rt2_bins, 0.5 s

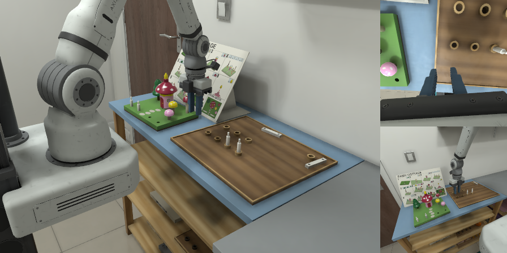R 490 112 906, 0 0 -100, 13 -99 0, 25. Base. Camera -125 -709 1342, 53 73 -44, 81 -58 1

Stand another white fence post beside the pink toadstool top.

0 150 46 124 128 128 114 196 128 128 128
